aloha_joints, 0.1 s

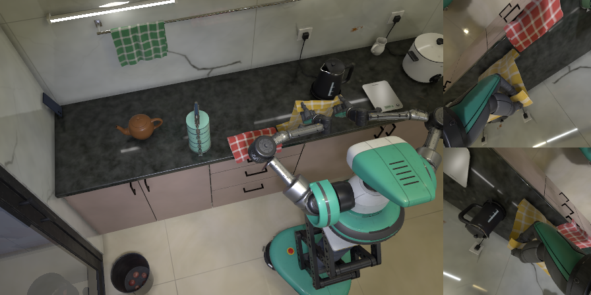R joints 110 51 -98 128 48 -78 -96, 533 -133 1160, 100 0 0, 0 0 -100, 0, tips 15 42 125, 21 52 126, 5 50 125, -10 43 56, -22 42 51. L joints 117 36 -104 122 51 -78 -87, 534 63 1163, 100 -1 2, -2 0 100, 0, tips 14 -40 125, 21 -50 125, 6 -47 126, -10 -43 56, -22 -42 51. Torso joints 300. Base. Camera -394 699 2518, 50 -13 -85, -25 -97 -1
[2.034, 0.622, -1.812, 2.125, 0.882, -1.363, -1.513, 0.00, 0.014, -0.040, 0.125, 0.021, -0.050, 0.125, 0.006, -0.047, 0.126, -0.010, -0.043, 0.056, -0.022, -0.042, 0.051, 1.913, 0.885, -1.705, 2.230, 0.832, -1.355, -1.679, 0.00, 0.015, 0.042, 0.125, 0.021, 0.052, 0.126, 0.005, 0.050, 0.125, -0.010, 0.043, 0.056, -0.022, 0.042, 0.051, 0.300, 0.000, 0.000, 0.000]

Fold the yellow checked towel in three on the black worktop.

[2.014, 0.627, -1.815, 2.182, 0.908, -1.394, -1.480, 0.00, 0.018, -0.071, 0.110, 0.019, -0.034, 0.119, 0.005, -0.034, 0.117, -0.010, -0.043, 0.056, -0.021, -0.042, 0.051, 1.892, 0.905, -1.715, 2.297, 0.844, -1.387, -1.647, 0.00, 0.018, 0.072, 0.110, 0.019, 0.036, 0.119, 0.005, 0.037, 0.117, -0.010, 0.043, 0.056, -0.022, 0.042, 0.051, 0.300, 0.000, 0.000, 0.000]
